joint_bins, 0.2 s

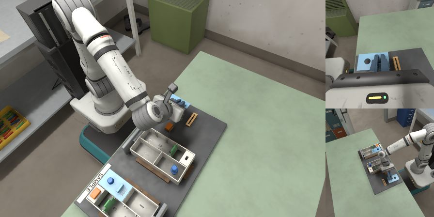R joints 15 6 117 -129 -80 -125, 458 71 80, 1 79 -62, 100 -1 0, 7. Torso joints 248. Camera 691 -312 722, -36 42 -83, 80 60 -4

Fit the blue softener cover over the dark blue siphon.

133 118 135 137 141 143 0 128
